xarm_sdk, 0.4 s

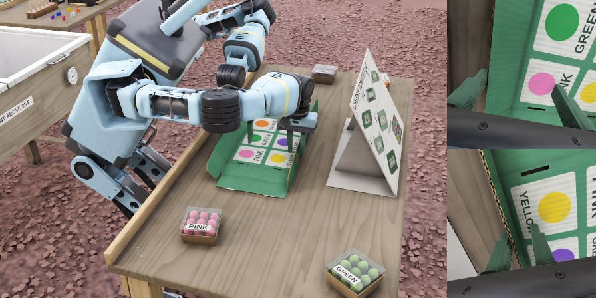R 551 -122 840, 1 0 -100, -99 11 -1, 26. L 356 -103 852, 3 0 -100, 99 -11 3, 91. Base. Camera 644 -1392 1636, -21 82 -53, 97 22 -4
right.set_servo_cartesian([551.4, -121.7, 839.7, -179.2, 0.3, -96.4])
right.set_gripper_position(201)
left.set_servo_cartesian([355.5, -103.1, 852.0, 178.3, 0.1, 83.6])
left.set_gripper_position(703)
base.move(0.0, 0.0, 0.0)

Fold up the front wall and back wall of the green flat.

right.set_servo_cartesian([562.3, -123.5, 831.2, -180.9, 0.0, -96.5])
right.set_gripper_position(0)
left.set_servo_cartesian([370.2, -103.8, 862.5, 172.3, -0.2, 83.6])
left.set_gripper_position(357)
base.move(-0.1, 0.2, 0.0)
